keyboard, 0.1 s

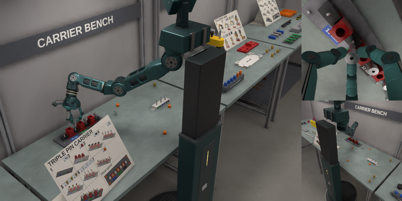R -453 1072 1556, 0 100 0, 31 0 95, 21, tips 0 -18 152, 16 9 152, -16 9 152. Base. Camera 1174, -1 52 85, 100 1 0

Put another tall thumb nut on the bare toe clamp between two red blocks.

> f2 w1 x15
